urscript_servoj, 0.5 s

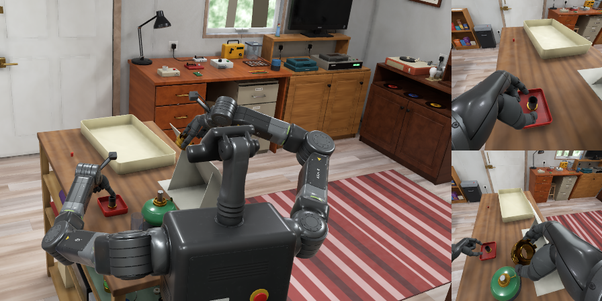R joints 112 32 -84 94 -108 73 -82, 567 -42 353, 18 51 -84, 94 -34 0, 50, tips 15 14 124, 24 79 125, 6 79 125, -10 43 56, -22 42 51. L joints 61 27 -42 63 50 -54 51, 711 190 95, 19 -55 -81, -95 -32 0, 26, tips 15 -18 124, 15 -75 125, 6 -43 74, -10 -40 64, -22 -39 59. Torso joints 305. Base. Camera -918 390 1049, 84 -33 -42, -32 -94 10
servoj([1.9517, 0.5499, -1.4636, 1.6471, -1.8808, 1.2792, -1.4290]) # right
rq_move(122) # right
set_thumb([0.015, 0.014, 0.124]) # right
set_index([0.024, 0.079, 0.125]) # right
set_middle([0.006, 0.079, 0.125]) # right
set_ring([-0.010, 0.043, 0.056]) # right
set_little([-0.022, 0.042, 0.051]) # right
servoj([1.0730, 0.4747, -0.7341, 1.1079, 0.8674, -0.9356, 0.8869]) # left
rq_move(186) # left
set_thumb([0.015, -0.018, 0.124]) # left
set_index([0.015, -0.075, 0.125]) # left
set_middle([0.006, -0.043, 0.074]) # left
set_ring([-0.010, -0.040, 0.064]) # left
set_little([-0.022, -0.039, 0.059]) # left
set_torso([0.305])
set_base([0.000, 0.000, 0.0000])

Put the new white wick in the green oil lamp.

servoj([1.9517, 0.5499, -1.4637, 1.6452, -1.8805, 1.2789, -1.4307]) # right
rq_move(161) # right
set_thumb([0.017, 0.039, 0.119]) # right
set_index([0.022, 0.066, 0.123]) # right
set_middle([0.007, 0.068, 0.122]) # right
set_ring([-0.010, 0.042, 0.057]) # right
set_little([-0.021, 0.042, 0.051]) # right
servoj([1.0698, 0.5847, -0.7413, 1.5579, 0.8954, -1.1798, 1.0725]) # left
set_middle([0.006, -0.044, 0.074]) # left
set_ring([-0.010, -0.040, 0.066]) # left
set_little([-0.021, -0.039, 0.059]) # left
